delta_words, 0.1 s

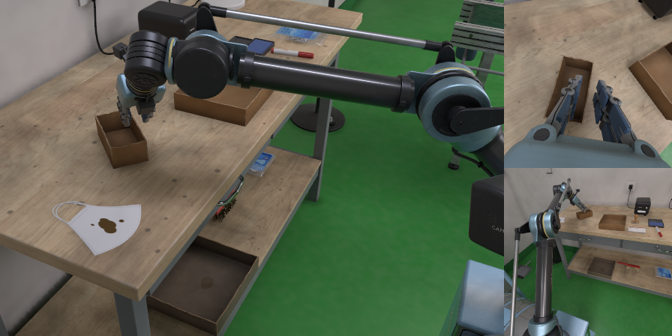R -241 593 1003, -28 77 58, 90 0 43, 30. Camera 1345, 2 59 80, 100 -3 0

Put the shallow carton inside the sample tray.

R left 1 down 24 away 12 ccw 1
